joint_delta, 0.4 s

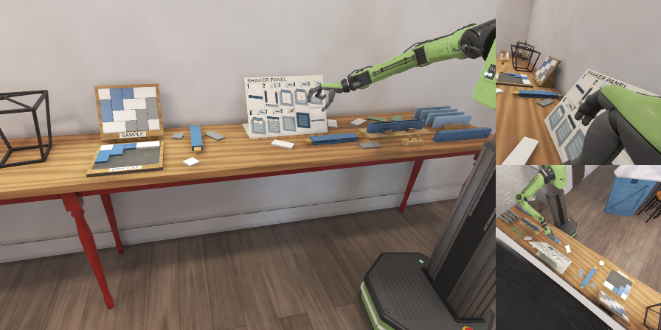R joints -24 73 102 -23 101, 505 -477 185, 50 13 -85, 79 -48 39, 64, tips 15 7 124, 24 86 125, 7 86 125, -10 40 66. Torso joints 772. Base. Camera 870 840 628, -3 -86 -51, -100 3 2

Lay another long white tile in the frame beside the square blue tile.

R426562461710512501t500500500i500500500m500500500r500500500 B500500500
